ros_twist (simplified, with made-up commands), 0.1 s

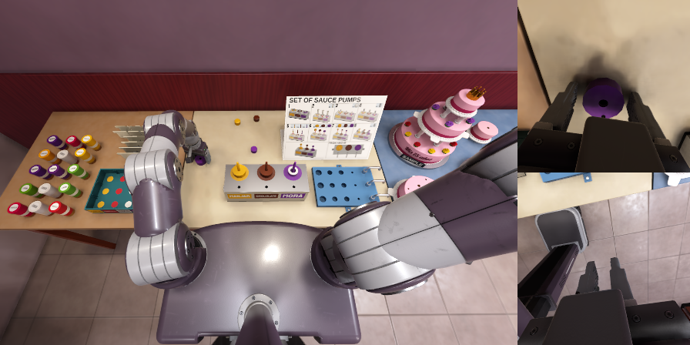R 139 -413 318, 0 0 -100, 0 -100 0, 21. L 541 282 15, 0 0 -100, -23 -97 0, 73. Base. Head 0 62. Camera 7 0 881, 47 0 -88, 0 -100 0

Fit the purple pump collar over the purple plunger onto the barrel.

right_twist: {linear: {x: 0.000, y: 0.000, z: 0.000}, angular: {x: 0.00, y: 0.00, z: 0.00}}
right_gripper: {position: 0.021}
left_twist: {linear: {x: 0.000, y: 0.000, z: 0.000}, angular: {x: 0.00, y: 0.00, z: 0.00}}
left_gripper: {position: 0.049}
cmd_vel: {linear: {x: 0.000, y: 0.000}, angular: {z: 0.00}}
head: {pan: 0.00, tilt: 0.00}
